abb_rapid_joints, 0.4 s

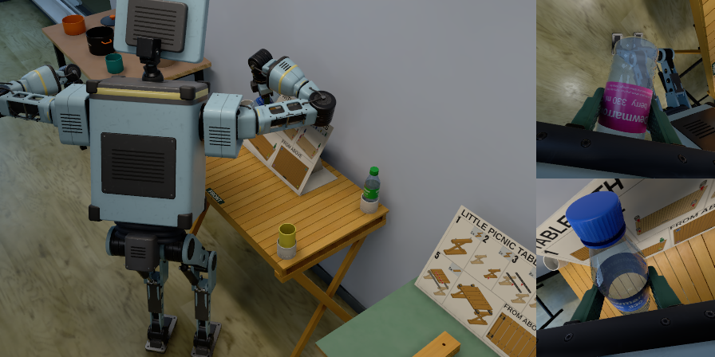R joints 107 68 -69 125 -97 97 -60, 444 -318 1003, 22 -3 -98, -88 -44 -18, 56. L joints 103 87 -84 120 -66 90 19, 313 367 927, -33 -35 -88, -15 -90 41, 56. Torso joints 417. Base. Camera -1535 -624 2251, 77 11 -63, 14 -99 -1
T_ROB_R: MoveAbsJ [106.7,67.6,-68.9,125.4,-96.8,96.9,-60.3], vmax, fine, tool0;
T_ROB_R: g_MoveTo 56.0;
T_ROB_L: MoveAbsJ [103.1,86.5,-84.4,119.7,-65.8,90.0,19.0], vmax, fine, tool0;
T_ROB_L: g_MoveTo 56.1;
Set_torso [417.1];
Set_base [0.0,0.0,0.0];

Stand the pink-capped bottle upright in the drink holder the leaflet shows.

T_ROB_R: MoveAbsJ [107.3,63.5,-69.8,123.7,-100.1,98.4,-61.2], vmax, fine, tool0;
T_ROB_R: g_MoveTo 46.1;
T_ROB_L: MoveAbsJ [103.4,81.1,-83.8,115.7,-63.8,92.3,25.7], vmax, fine, tool0;
T_ROB_L: g_MoveTo 46.1;
